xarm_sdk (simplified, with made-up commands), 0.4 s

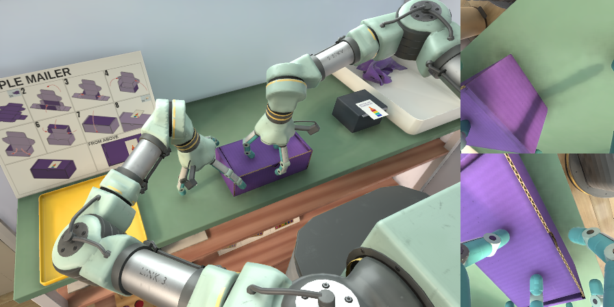R 467 18 89, 10 1 -99, -52 85 -5, 77, tips 0 -46 146, 44 25 147, -38 21 145. L 504 161 49, 0 -38 -93, 0 93 -38, 142, tips 0 95 138, 83 -48 138, -82 -47 138. Base. Camera 22 337 665, 62 -29 -73, -42 -91 0
right.set_servo_cartesian([467.2, 18.0, 89.3, -177.2, 5.2, -148.4])
right.set_gripper_position(460)
right.move_thumb(0.0, -46.0, 145.9)
right.move_index(43.6, 25.4, 146.7)
right.move_middle(-37.8, 20.5, 145.3)
left.set_servo_cartesian([503.7, 160.7, 49.4, -158.0, 0.1, -179.9])
left.set_gripper_position(850)
left.move_thumb(0.0, 95.5, 138.0)
left.move_index(82.8, -47.8, 137.8)
left.move_middle(-82.3, -47.4, 138.2)
base.move(0.0, 0.0, 0.0)

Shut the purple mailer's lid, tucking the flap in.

right.set_servo_cartesian([468.0, 15.9, 91.9, -177.5, 4.3, -148.5])
right.set_gripper_position(512)
right.move_thumb(0.0, -50.3, 146.6)
right.move_index(43.3, 25.1, 146.7)
right.move_middle(-43.8, 25.6, 147.1)
left.set_servo_cartesian([504.9, 161.4, 48.9, -158.0, 0.0, -179.8])
left.move_thumb(0.0, 95.2, 138.1)
left.move_index(82.0, -47.6, 137.7)
left.move_middle(-82.6, -47.5, 138.0)
base.move(0.0, -0.2, 0.0)
